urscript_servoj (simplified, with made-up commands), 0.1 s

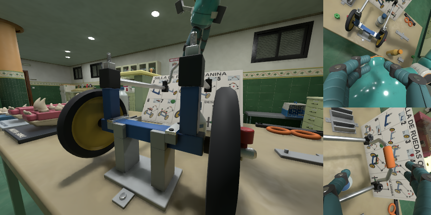R joints 118 69 -76 109 -101 80 -73, 558 -160 1182, 65 0 -76, 60 -61 52, 113, tips 0 -65 146, 12 65 147, -12 65 147. L joints 134 65 -29 121 -45 101 13, 182 81 1334, 33 -39 -86, -22 -92 33, 26, tips 0 22 145, 12 -21 146, -12 -21 146. Torso joints 467. Base. Head -8 9. Camera 199 -13 1075, 98 -14 -15, -14 -99 0
right: servoj([2.0679, 1.1962, -1.3341, 1.9032, -1.7702, 1.3963, -1.2807])
right: rq_move(26)
right: set_thumb([0.000, -0.065, 0.146])
right: set_index([0.012, 0.065, 0.147])
right: set_middle([-0.012, 0.065, 0.147])
left: servoj([2.3393, 1.1396, -0.5108, 2.1192, -0.7858, 1.7629, 0.2196])
left: rq_move(202)
left: set_thumb([0.000, 0.022, 0.145])
left: set_index([0.012, -0.021, 0.146])
left: set_middle([-0.012, -0.021, 0.146])
set_torso([0.467])
set_base([0.000, 0.000, 0.0000])
set_head([-0.1382, 0.1489])

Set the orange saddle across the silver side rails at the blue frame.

right: servoj([2.0167, 1.3243, -1.3127, 1.9499, -1.6881, 1.3940, -1.0243])
right: rq_move(7)
right: set_thumb([0.000, -0.071, 0.145])
right: set_index([0.012, 0.069, 0.146])
right: set_middle([-0.012, 0.069, 0.146])
left: servoj([2.3442, 1.1382, -0.5114, 2.1173, -0.7851, 1.7649, 0.2213])
left: rq_move(201)
left: set_thumb([0.000, 0.023, 0.145])
